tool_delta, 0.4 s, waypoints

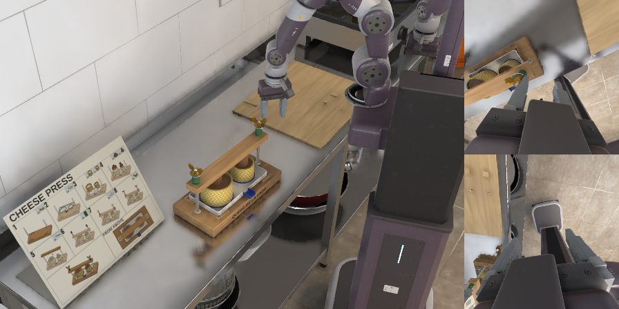R 612 1062 1701, 0 100 0, 96 0 -27, 94. L 134 1130 1553, -1 100 -1, 97 1 24, 51. Base. Camera 1361, 0 64 77, 100 0 0

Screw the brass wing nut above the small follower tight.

R499500500500500500500 L468479500499500485499 B500500500
